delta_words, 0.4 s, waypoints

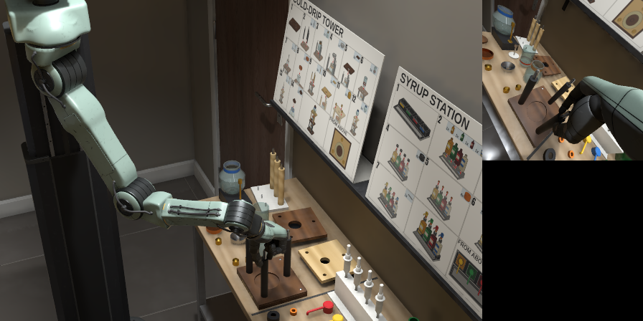R 56 1351 1598, 0 100 0, 70 0 71, 13, tips 20 33 148, 21 76 150, 8 54 84, -14 50 75. Base. Camera 1520, -1 54 84, 100 1 0

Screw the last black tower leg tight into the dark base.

R right 0 close 13t485511500i514488499m500500499r500500500 B500500500
